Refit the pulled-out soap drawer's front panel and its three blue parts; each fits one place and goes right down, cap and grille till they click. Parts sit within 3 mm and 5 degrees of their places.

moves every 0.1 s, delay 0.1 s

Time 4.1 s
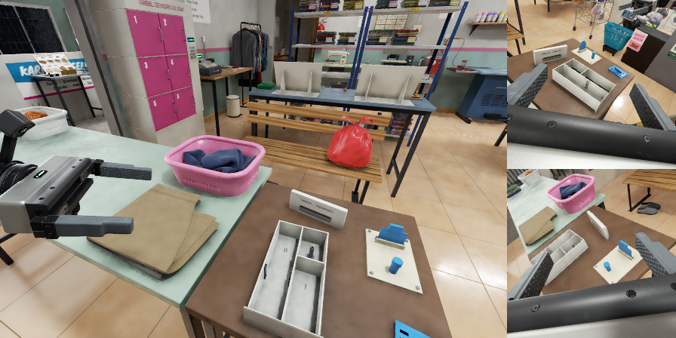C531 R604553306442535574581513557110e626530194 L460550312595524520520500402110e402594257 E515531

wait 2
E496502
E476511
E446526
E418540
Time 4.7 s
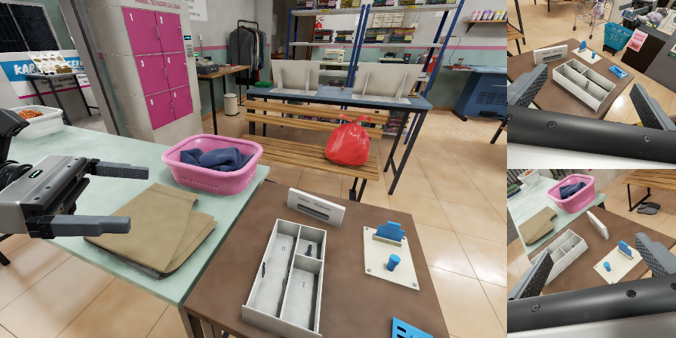C532 R603553307442535573581513558110e627530195 L459550312595524521521500402110e401593256 E514531

E405546
E413542
E441529
hold
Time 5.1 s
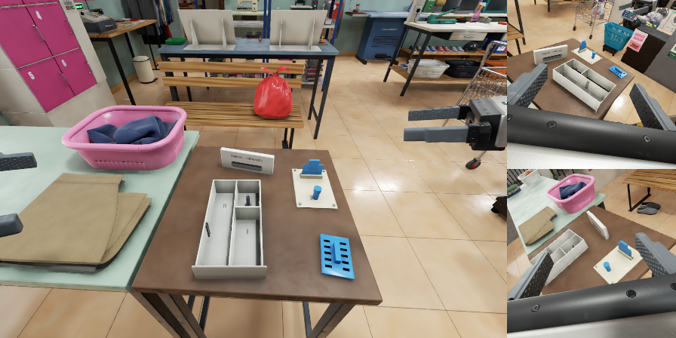C541 R570550335421535550557513581110e629526237 L433546292583524551552500415110e396590220 E492542

hold
hold
hold
hold
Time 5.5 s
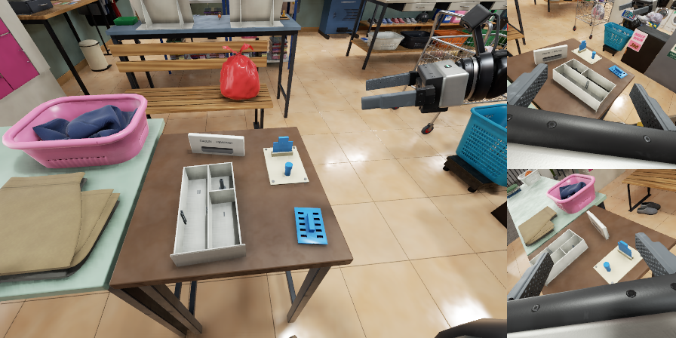C545 R552548349414535537544513589110e626525261 L423545285574524563565500424110e398589209 E486545

hold
R492504503500499499460
R483509507500498498460
R475514511500496496460
R469517514500495495474
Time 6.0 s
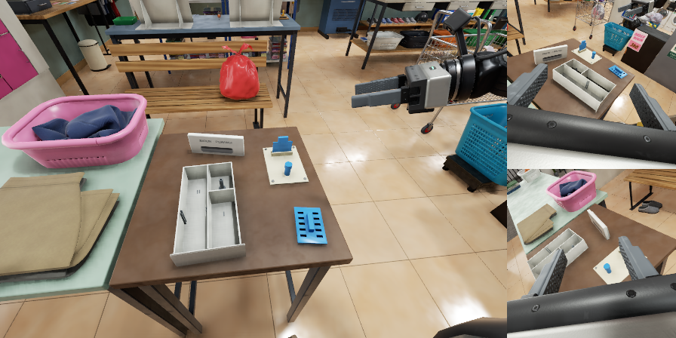C545 R547551351414537535542512590058e625528265 L423545285574524563565500424110e398589209 E486545

R464520516501495495500
R460521517501495494500
R459522517500495494500
R459522518500495494500
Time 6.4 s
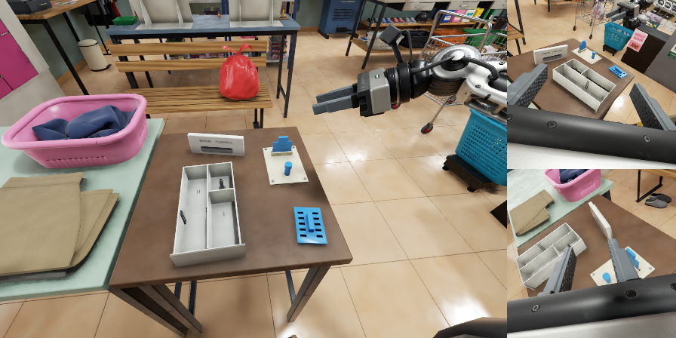C545 R530560358415544528535508593044e618542281 L423545285574524563565500424110e398589208 E486545

R459522517501494494500
R459522517501494494500
R460522517501495494500
R460522518501495494500
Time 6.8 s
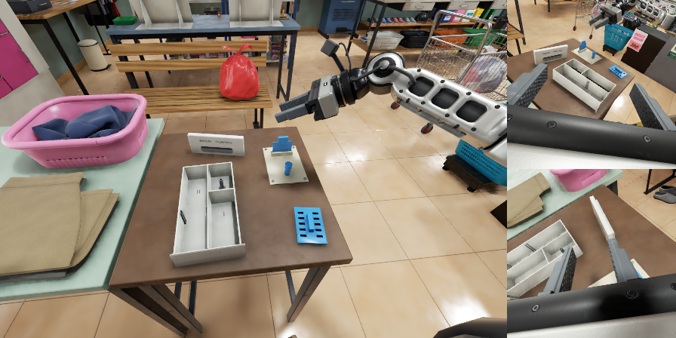C545 R512570366417551520527505596044e604551297 L423545285574524563565500424110e398589208 E486545

R460522518500494494500
R460522518500494494500
R460521517501495494500
R462521516501495494500
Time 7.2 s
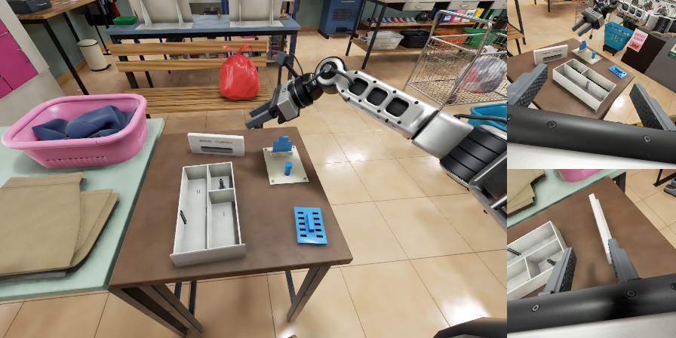C545 R494580373420559513518503598044e585555309 L423545285574524563565500424110e398589208 E486545

R467518515501496495500
R472515513501496496500
R478512510501497496500
R484509507500498497500
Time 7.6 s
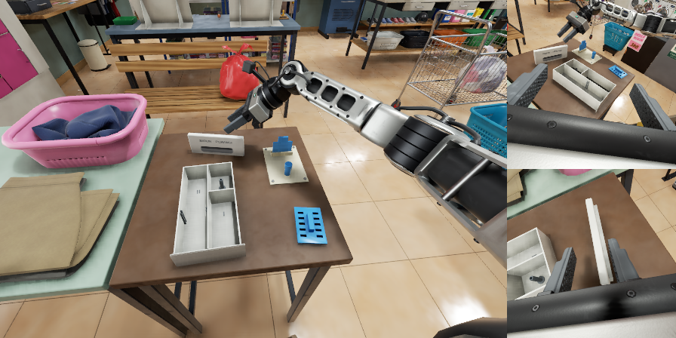C545 R480587379424564508511501599044e566555316 L423545285574524563565500424110e398589208 E486545

R492504504
R498501501
hold
hold
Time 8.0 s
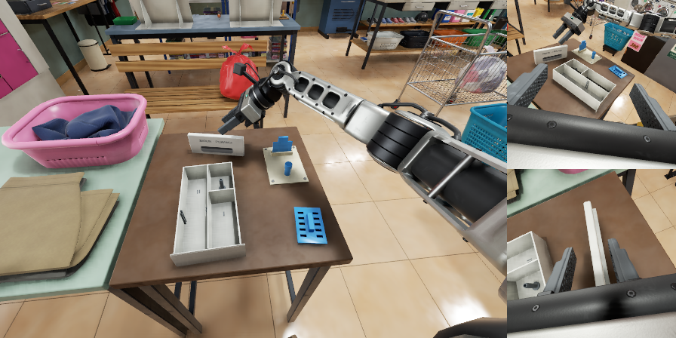C545 R476589381425566507509500600044e558554317 L423545285574524563565500424110e398589208 E486545

hold
hold
R495506501
R489513502
R485516502
